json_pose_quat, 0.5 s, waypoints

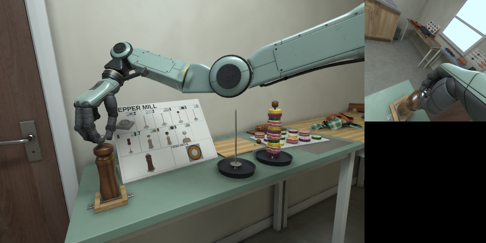R 810 135 204, 0 0 -100, 23 97 0, 16, tips 19 38 148, 31 72 150, 8 73 150, -13 51 67. Base. Camera 404 488 325, 40 -90 -19, -92 -39 -6
{"arm": {"position": [0.810, 0.135, 0.204], "rotation": [0.002, -0.118, -0.993, -0.002], "gripper": 0.016, "thumb": [0.019, 0.038, 0.148], "index": [0.031, 0.072, 0.150], "middle": [0.008, 0.073, 0.150], "ring": [-0.013, 0.051, 0.067]}, "base": [0.000, 0.000, 0.000]}

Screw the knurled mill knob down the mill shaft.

{"arm": {"position": [0.810, 0.135, 0.205], "gripper": 0.018, "thumb": [0.019, 0.037, 0.149], "index": [0.031, 0.073, 0.150], "middle": [0.008, 0.074, 0.150], "ring": [-0.014, 0.051, 0.067]}}
